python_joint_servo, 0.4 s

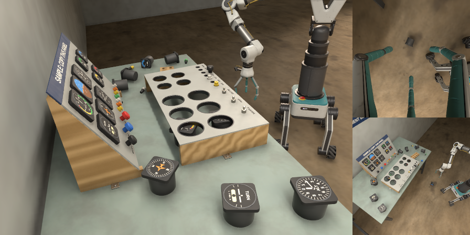R joints 13 75 -57 117 48 -57 -77, 341 -418 519, -1 0 -100, -58 82 1, 119, tips 0 -66 200, 57 33 200, -57 33 200. Torso joints 261. Base. Camera 1992 -266 1392, -79 -31 -53, -32 94 -8
arm.servo_j([0.228, 1.313, -0.990, 2.037, 0.839, -1.000, -1.341])
arm.gripper.move(0.119)
arm.move_thumb(0.000, -0.066, 0.200)
arm.move_index(0.057, 0.033, 0.200)
arm.move_middle(-0.057, 0.033, 0.200)
torso.move(0.261)
base.move(0.000, 0.000, 0.000)

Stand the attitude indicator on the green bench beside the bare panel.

arm.servo_j([0.228, 1.331, -0.982, 2.054, 0.805, -0.970, -1.316])
arm.move_middle(-0.058, 0.033, 0.200)
torso.move(0.222)
